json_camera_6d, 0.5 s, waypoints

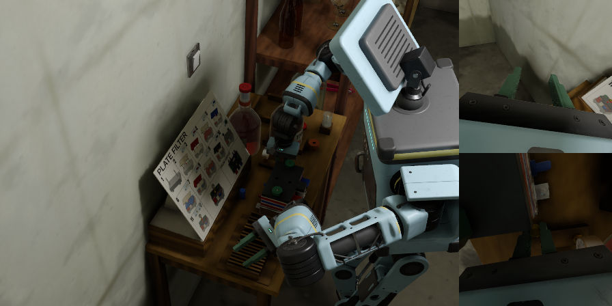R 192 59 2084, -2 79 61, -95 -21 25, 16. L 38 296 1619, -82 57 -4, -47 -62 63, 50. Base. Camera 1544, 0 -71 -71
{"right": {"position": [0.192, 0.059, 2.084], "rotation": [-0.325, 0.570, -0.755, -0.946, -0.211, 0.248], "gripper": 0.016}, "left": {"position": [0.038, 0.296, 1.619], "rotation": [-0.335, -0.531, -0.778, -0.468, -0.623, 0.627], "gripper": 0.050}, "base": [0.000, 0.000, 0.000]}

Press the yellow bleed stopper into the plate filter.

{"right": {"position": [0.201, -0.023, 2.010], "rotation": [-0.169, 0.608, -0.776, -0.985, -0.117, 0.123], "gripper": 0.000}, "left": {"position": [0.037, 0.297, 1.619], "rotation": [-0.335, -0.531, -0.778, -0.468, -0.623, 0.627], "gripper": 0.050}, "base": [0.000, 0.000, 0.000]}
